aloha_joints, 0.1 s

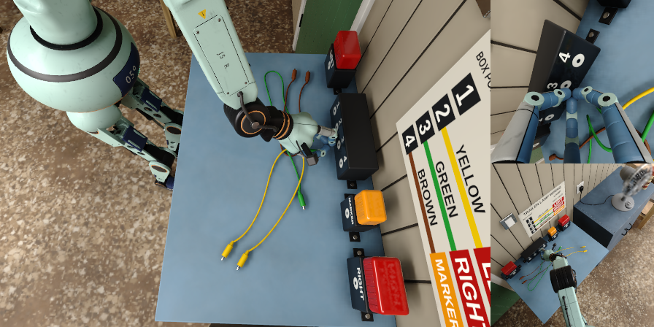R joints 22 49 97 -58 -37 -142, 654 -147 47, 77 21 -60, -61 -2 -79, 4, tips 0 -11 145, 8 4 145, -9 4 145. Torso joints 285. Base. Camera 515 -482 628, -8 38 -92, 98 20 0
[0.384, 0.864, 1.693, -1.018, -0.640, -2.471, 0.03, 0.000, -0.011, 0.145, 0.008, 0.004, 0.145, -0.009, 0.004, 0.145, 0.285, 0.000, 0.000, 0.000]

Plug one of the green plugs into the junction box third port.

[0.383, 0.867, 1.683, -1.022, -0.636, -2.463, 0.00, 0.000, -0.002, 0.141, -0.002, -0.002, 0.138, 0.002, -0.001, 0.138, 0.285, 0.000, 0.000, 0.000]
